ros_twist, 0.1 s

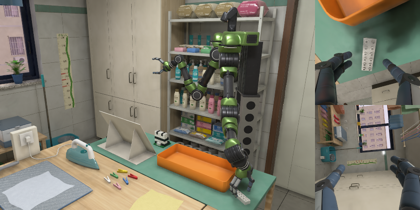R 608 -353 515, 97 -25 0, 0 0 100, 106, tips 0 -63 146, 12 61 147, -12 61 147. L 80 773 47, 0 0 -100, -89 -45 0, 71, tips 0 45 146, 12 -44 147, -12 -44 147. Base. Camera 433 1910 840, 6 -96 -29, -100 -6 0

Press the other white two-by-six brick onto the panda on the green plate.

right_twist: {linear: {x: 0.000, y: 0.000, z: 0.000}, angular: {x: 0.00, y: 0.00, z: 0.00}}
right_gripper: {position: 0.106}
right_thumb: {thumb_x: 0.000, thumb_y: 0.000, thumb_z: 0.000}
right_index: {index_x: 0.000, index_y: 0.000, index_z: 0.000}
right_middle: {middle_x: 0.000, middle_y: 0.000, middle_z: 0.000}
left_twist: {linear: {x: -0.004, y: -0.004, z: -0.062}, angular: {x: 0.00, y: 0.00, z: 0.00}}
left_gripper: {position: 0.049}
left_thumb: {thumb_x: 0.000, thumb_y: -0.025, thumb_z: 0.000}
left_index: {index_x: 0.000, index_y: 0.024, index_z: 0.000}
left_middle: {middle_x: 0.000, middle_y: 0.024, middle_z: 0.000}
cmd_vel: {linear: {x: 0.000, y: 0.000}, angular: {z: 0.00}}
